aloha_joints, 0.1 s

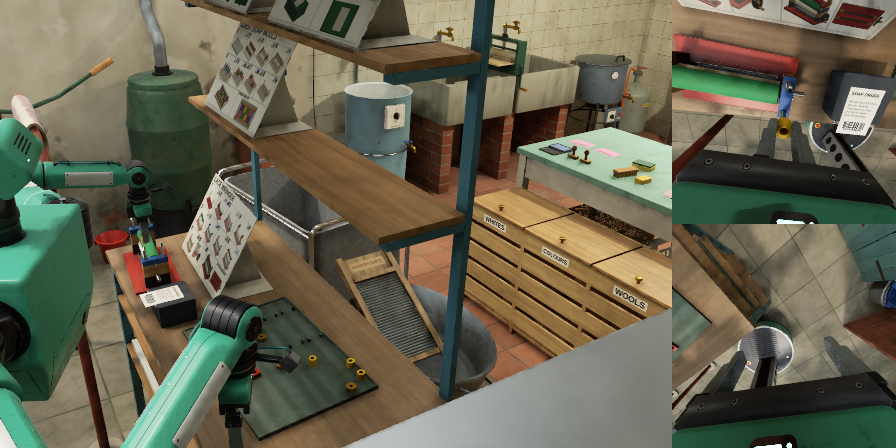R joints 72 53 -53 116 -90 115 -120, 505 -279 1186, 0 0 -100, 0 -100 0, 110. L joints 88 137 -97 115 88 -82 -1, 123 694 1052, 0 -1 -100, 37 -93 1, 20. Torso joints 747. Base. Camera 621 -1097 1957, 5 90 -44, 100 -5 0
[1.532, 2.392, -1.691, 2.001, 1.541, -1.430, -0.010, 0.18, 1.256, 0.921, -0.925, 2.022, -1.575, 2.004, -2.103, 1.00, 0.747, 0.000, 0.000, 0.000]

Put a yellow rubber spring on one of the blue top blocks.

[1.532, 2.401, -1.703, 2.006, 1.536, -1.420, -0.014, 0.00, 1.257, 0.920, -0.925, 2.021, -1.575, 2.005, -2.103, 1.00, 0.747, 0.000, 0.000, 0.000]
